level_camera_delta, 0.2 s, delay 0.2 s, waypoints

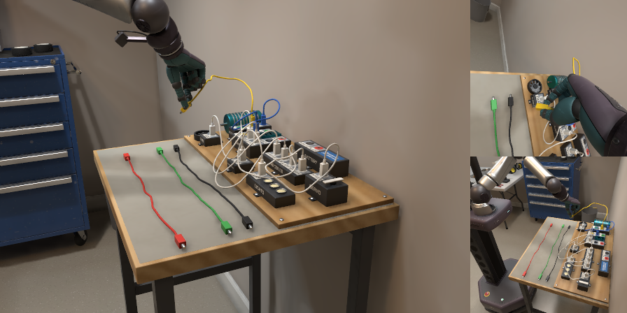R -120 238 1050, 14 99 -6, 33 1 94, 1, tips 15 34 125, 16 56 126, 6 45 62, -10 43 56, -22 42 51. Base. Camera 1190, -1 34 94, 100 2 0

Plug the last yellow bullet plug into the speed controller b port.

R531490512492513479499t503523491i504478490m500500501r500499500l500500500 B500500500
